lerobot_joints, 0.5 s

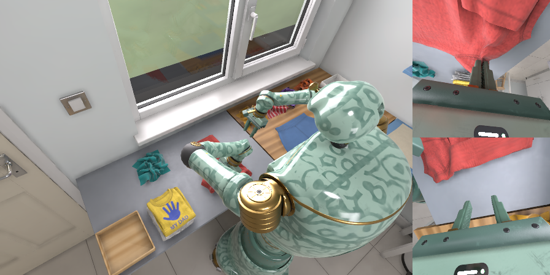R joints 66 43 -81 102 -129 84 123, 440 -149 145, 0 26 -97, 100 -1 0, 41. L joints 74 8 -117 94 -150 117 147, 326 118 65, -2 54 -84, -100 0 2, 3. Torso joints 386. Base. Camera -31 490 1049, 49 -37 -79, -55 -83 5
{"right_j1.pos": 65.9, "right_j2.pos": 42.9, "right_j3.pos": -81.1, "right_j4.pos": 102.4, "right_j5.pos": -129.3, "right_j6.pos": 84.2, "right_j7.pos": 123.4, "right_grip.pos": 38, "left_j1.pos": 73.8, "left_j2.pos": 8.1, "left_j3.pos": -117.5, "left_j4.pos": 94.3, "left_j5.pos": -150.1, "left_j6.pos": 117.4, "left_j7.pos": 146.8, "left_grip.pos": 3, "t1.pos": 385.6, "forward.pos": 0.0, "left.pos": 0.0, "turn_left.pos": 0.0}

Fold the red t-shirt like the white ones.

{"right_j1.pos": 65.9, "right_j2.pos": 42.9, "right_j3.pos": -81.1, "right_j4.pos": 102.4, "right_j5.pos": -129.3, "right_j6.pos": 84.2, "right_j7.pos": 123.4, "right_grip.pos": 38, "left_j1.pos": 76.7, "left_j2.pos": -3.9, "left_j3.pos": -124.7, "left_j4.pos": 84.1, "left_j5.pos": -147.0, "left_j6.pos": 127.6, "left_j7.pos": 142.0, "left_grip.pos": 0, "t1.pos": 385.6, "forward.pos": 0.2, "left.pos": 0.0, "turn_left.pos": 0.0}
